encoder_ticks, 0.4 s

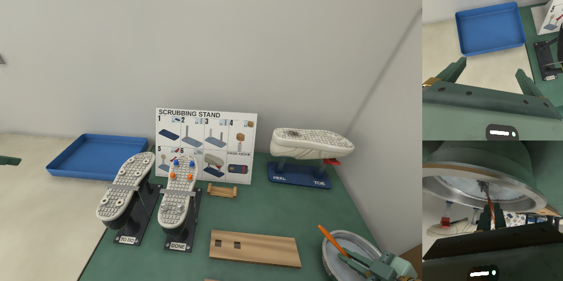R joints -19 13 27 116 85 -77 122, 367 -335 867, 68 42 -60, -69 65 -33, 9. L joints 66 100 -69 81 132 -61 -32, 420 650 1086, 59 -9 -80, -34 -93 -14, 110. Torso joints 380. Base. Head 8 39. Camera 136 12 1428, 77 11 -63, 14 -99 0
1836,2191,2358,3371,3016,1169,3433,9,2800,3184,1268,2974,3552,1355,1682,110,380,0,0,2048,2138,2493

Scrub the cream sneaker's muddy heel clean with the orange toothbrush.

1833,2265,2377,3507,3066,1122,3567,0,2811,3202,1273,2999,3594,1340,1690,76,380,0,0,2048,2138,2493
